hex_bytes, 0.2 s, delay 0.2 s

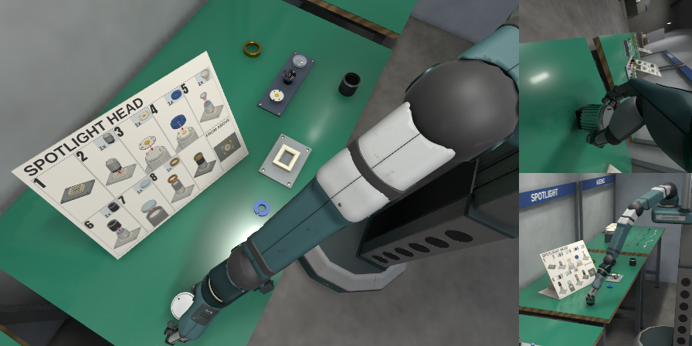R -100 702 -10, -43 88 20, -44 0 -90, 65, tips 15 7 124, 24 87 125, 6 87 125. Camera 757, 7 92 40, 100 -8 0

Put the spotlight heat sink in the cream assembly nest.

8008008008008008007CE8028238008007C98007FF7CA801
